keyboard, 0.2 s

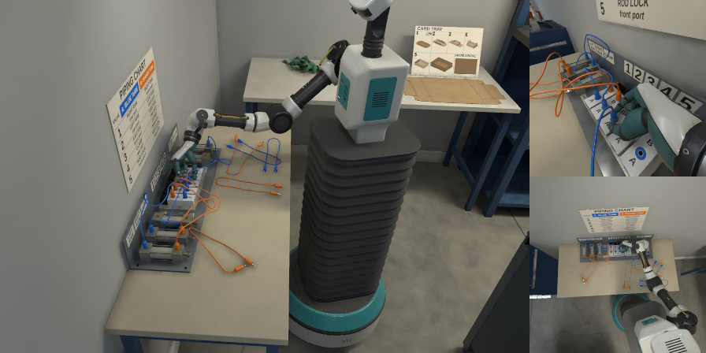R -266 934 1184, 31 78 -54, -84 -3 -54, 11, tips 15 28 124, 15 66 126, 6 43 74, -10 40 66, -21 40 59. Base. Camera 1864, 1 61 79, 100 -2 0

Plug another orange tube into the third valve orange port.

> a5 r21 w15 z2 little 0 -1 1
